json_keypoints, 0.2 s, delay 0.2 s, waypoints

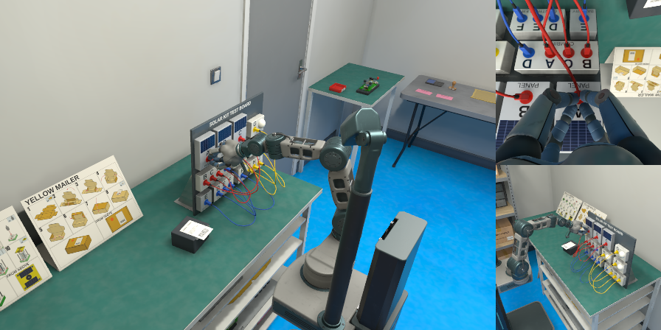R 642 -84 305, 83 2 -56, 38 72 59, 7, tips 0 -11 157, 16 0 161, 0 16 158, -16 0 157. Base. Camera -319 1044 1214, 48 -69 -53, -80 -59 4
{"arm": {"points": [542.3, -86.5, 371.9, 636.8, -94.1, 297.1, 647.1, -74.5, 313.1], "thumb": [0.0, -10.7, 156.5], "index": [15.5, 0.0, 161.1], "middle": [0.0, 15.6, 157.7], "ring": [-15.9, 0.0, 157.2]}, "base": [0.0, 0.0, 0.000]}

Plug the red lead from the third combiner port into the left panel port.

{"arm": {"points": [541.8, -86.0, 372.6, 632.8, -99.6, 292.4, 649.7, -67.4, 318.5], "thumb": [0.0, -20.3, 153.5], "index": [23.7, 0.0, 161.2], "middle": [0.0, 23.6, 157.7], "ring": [-23.9, 0.0, 157.3]}, "base": [-0.4, 0.0, 0.000]}
